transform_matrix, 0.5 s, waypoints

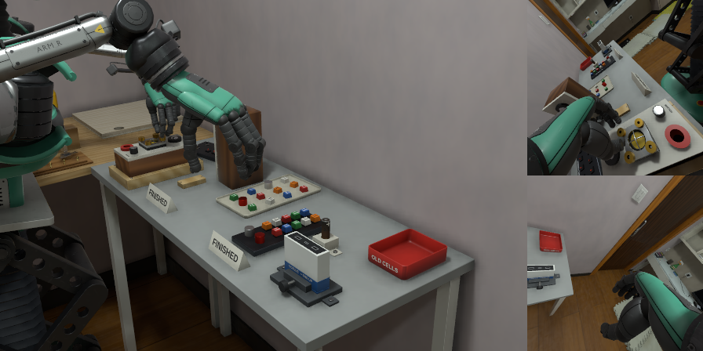R 261 -479 343, 1 -1 -100, 77 -63 1, 60, tips 15 9 124, 21 84 125, 4 84 125, -12 85 122, -27 87 109. L 439 343 131, -2 0 -100, -17 99 0, 24, tips 15 -27 124, 23 -66 126, 6 -66 126, -10 -40 66, -21 -39 59. Base. Camera -43 -1186 645, 43 82 -39, 88 -47 -3
right matrix: 0.633 0.775 0.007 0.261 0.775 -0.632 -0.013 -0.479 -0.006 0.014 -1.000 0.343; gripper: 0.060; thumb: 0.015 0.009 0.124; index: 0.021 0.084 0.125; middle: 0.004 0.084 0.125; ring: -0.012 0.085 0.122; little: -0.027 0.087 0.109
left matrix: -0.986 -0.169 -0.015 0.439 -0.169 0.986 0.002 0.343 0.015 0.004 -1.000 0.131; gripper: 0.024; thumb: 0.015 -0.027 0.124; index: 0.023 -0.066 0.126; middle: 0.006 -0.066 0.126; ring: -0.010 -0.040 0.066; little: -0.021 -0.039 0.059
base: 0.000 0.000 0.000

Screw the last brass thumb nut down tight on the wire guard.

right matrix: 0.632 0.775 0.007 0.261 0.775 -0.632 -0.014 -0.479 -0.006 0.014 -1.000 0.343; index: 0.021 0.085 0.126; middle: 0.004 0.085 0.125
left matrix: -0.446 -0.895 -0.010 0.437 -0.895 0.446 -0.002 0.341 0.006 0.008 -1.000 0.131; thumb: 0.015 -0.027 0.125; middle: 0.006 -0.067 0.126; ring: -0.010 -0.040 0.065; little: -0.021 -0.039 0.060
